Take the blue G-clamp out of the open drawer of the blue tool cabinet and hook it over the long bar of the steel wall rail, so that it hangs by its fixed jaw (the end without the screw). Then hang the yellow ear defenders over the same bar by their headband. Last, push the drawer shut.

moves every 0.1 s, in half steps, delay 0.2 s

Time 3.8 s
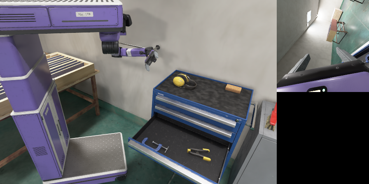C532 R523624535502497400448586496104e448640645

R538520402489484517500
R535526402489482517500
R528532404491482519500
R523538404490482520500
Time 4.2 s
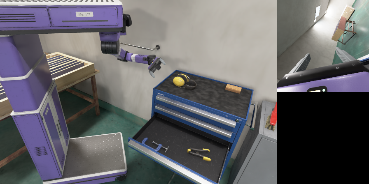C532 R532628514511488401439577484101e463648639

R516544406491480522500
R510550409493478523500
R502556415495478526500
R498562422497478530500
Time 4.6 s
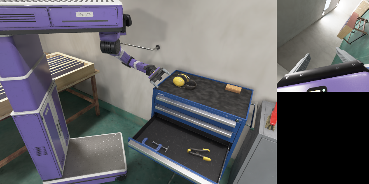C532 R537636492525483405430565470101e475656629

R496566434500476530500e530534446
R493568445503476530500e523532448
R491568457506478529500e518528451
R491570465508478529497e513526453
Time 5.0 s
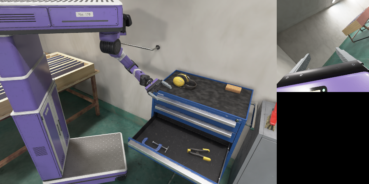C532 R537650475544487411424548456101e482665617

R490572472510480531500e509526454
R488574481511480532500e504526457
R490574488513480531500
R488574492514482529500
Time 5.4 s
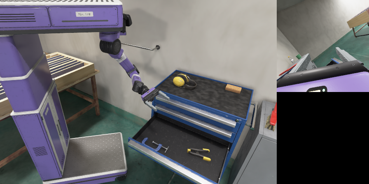C532 R535666467558503419423533446099e484672606

R487574496517484529500
R486574501517484529500
R485572505517484529500
R483572509517484529500
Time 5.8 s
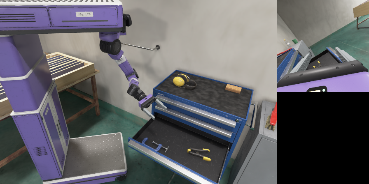C532 R532683465566525429425521438098e483678597

R484570512518484530500
R482568514518484530500
R481566515516484530500
R478566518516484530497
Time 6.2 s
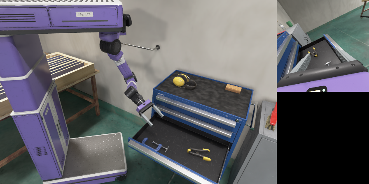C532 R529699467566548442429513431098e479682590

R477562519516484530500
R474558520516484530500
R473554518516486530500
R472548515515488528500
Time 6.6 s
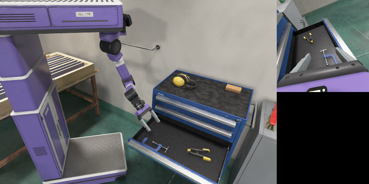C532 R524714471558568456435506424098e475686583

R474538514512490522500
R476528511509492519500
R483520509506494514500
R487512505505496510500
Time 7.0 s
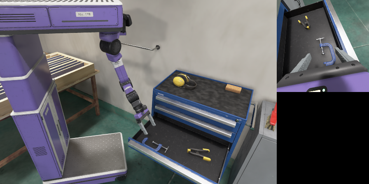C532 R518725474546583469442502419095e470689576

hold
R497500500
hold
hold
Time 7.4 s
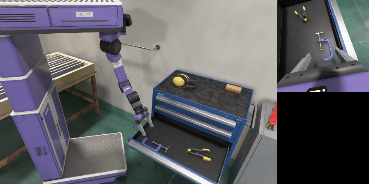C532 R516728475541587473445500417095e468690573

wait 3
R500496500
hold
hold
R500498500500500500481
R500504497
R501510493500500500461
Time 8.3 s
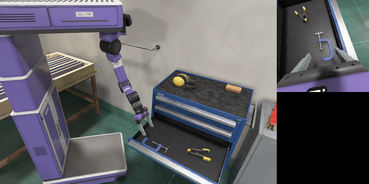C532 R516728475541587473445500417095e468690573

R504520484
R503530476500502500468
R504542469
R508550464e473510464
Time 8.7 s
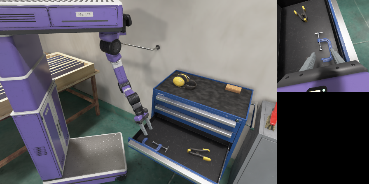C532 R516731474540588473445500417056e467690572

R507552463499502501500e468510460
R507548466e470508462
R507542471e472504466
R507538477e473504470
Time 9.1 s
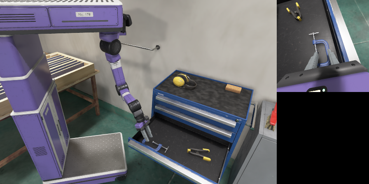C532 R518742466539588473443500417037e462692564

R505534483e478502477
R505530488e482502481
R507522493e484500485
R505518494e485500487
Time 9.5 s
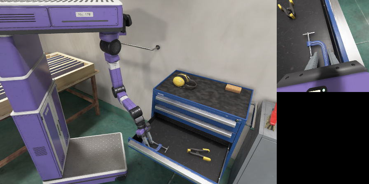C532 R519751461539588473443500418037e456693557

R503512497e490500491
R501506499
hold
hold
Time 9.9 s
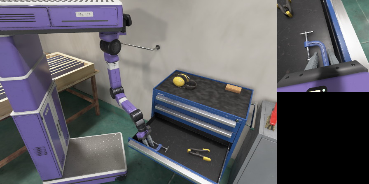C532 R520756460539588472443500418037e453693553

R500498500500500500463
hold
hold
hold
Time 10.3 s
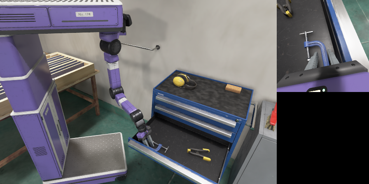C532 R521756460539588473443500418037e452693553

hold
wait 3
R501490501
R504478501
R511456502
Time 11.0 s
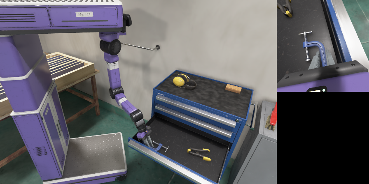C532 R521756460539588473443500418021e452693553

R514438502500500497500
R519422506
R522416506
R520422505e467494451
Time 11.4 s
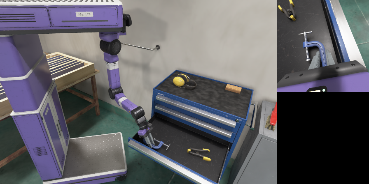C532 R523748460539588472443499418021e451693551

R516432504e477494457
R513450504e484494467
R507468501e489496479
R503484500e495498490
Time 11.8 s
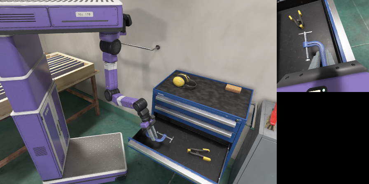C532 R527732461539588472443500418021e444692541

R500492500e499500499
Re500500503
hold
R499494501500500497500
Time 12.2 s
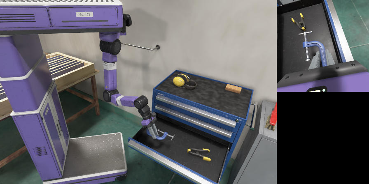C532 R528729461539588472443500418021e443692538

R502492504501500496500
R502486507505498494500
R505478513508496491500
R508470518511496488500
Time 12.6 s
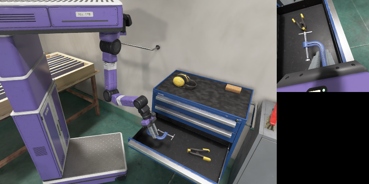C532 R528728462541587472443500418021e443692539

R511458526513494482500
R513444533516490479500
R513434542519486477500
R513426548519484474500
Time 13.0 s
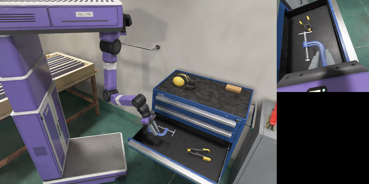C532 R530722466549585481447512416021e442692538

R512422552519482474500
R508418556520480475500e491496486
R506416562520480478500e491496481
R506416568522478479500e488494475
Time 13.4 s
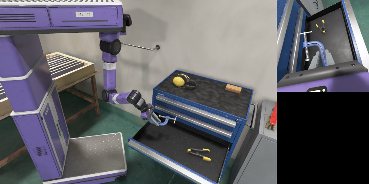C532 R533708476565576498461532414021e440691537

R502418572523476483500e486490468
R501418576523474486500e486486462
R501420582525472490500e490484458
R498424585525472496500e482478446
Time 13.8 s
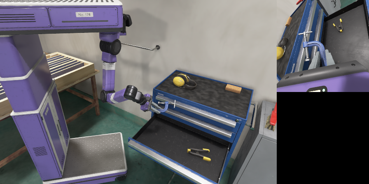C532 R534690490574564521481549415021e437690532

R498430588524472500500e479472437
R497436592524472503500
R497440595524474509500e496468439
R496444599522474512500e498464434
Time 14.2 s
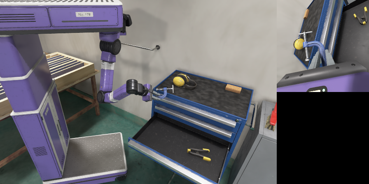C532 R534674508569556546500564423021e434685520

R493454602522472515500e513470444
R492460604519474518500e531478460
R488468605516476520500e538484470
R485478608515476522500e540488480
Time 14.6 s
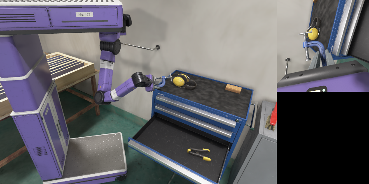C532 R534663530552553567508576435021e434678507

R479488609515476522500e542494490
R475496607514478523500e541500500
R472504605511480526500e539506508
R469510602508482527500e537508515
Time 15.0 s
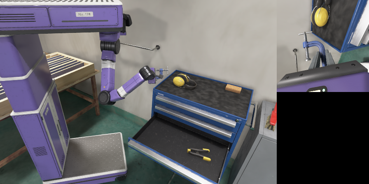C532 R530659554529552580505583445021e443675502

R466516599507484525500e532514521
R462520598505486527500e527516527
R460522597505486527500e524518533
R460524594503488527500e523518534
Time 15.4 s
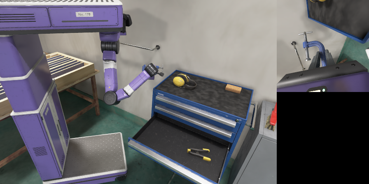C532 R524662576507551586495586449021e451677505

R456526593503488527500e520520537
R455524591501490525500e517520540
R453522590500492527500
R450520590498492526500
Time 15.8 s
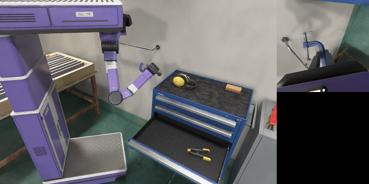C532 R515668597488549586482584449021e457681512

R447516590498492526500
R446514589498494526500
R444510587497496524500
R443506586497496521500
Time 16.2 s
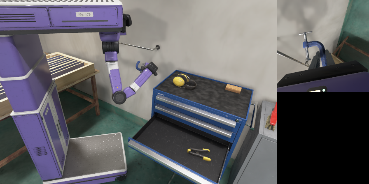C532 R504673618472547584468578446021e461685521

R439504585495498520500
R437502584494500522500
R434496581494500522500
R433494579494500522500e493512556
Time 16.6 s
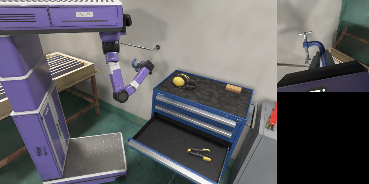C532 R491676637462545581457569442021e462689533

R430490577494502519500
R428488575494504519500
R427484574492506517500
R425482573492508517500
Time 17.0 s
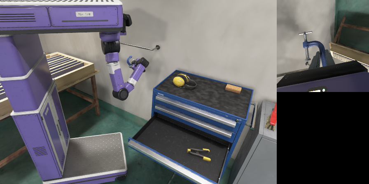C532 R476676655455543578446557438021e460692546

R425478570492508517500
R427474568492510515500
R427470568491512513500
R425466567491514516500
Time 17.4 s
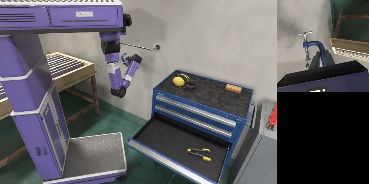C532 R459674671453542577436543437021e455693559

R428460564491518516500e448492569
R431454561489520515500
R433446558489522515500
R440440556489524515500
